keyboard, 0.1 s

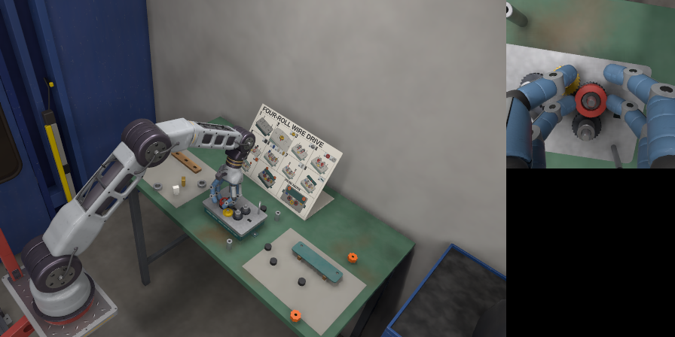R -19 1071 1053, -20 93 -30, -83 0 56, 25, tips 19 -21 146, 18 21 146, -18 23 147, -18 -23 147. Base. Camera 1156, 6 65 76, 100 -9 0

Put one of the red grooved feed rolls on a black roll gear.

> f2 w1
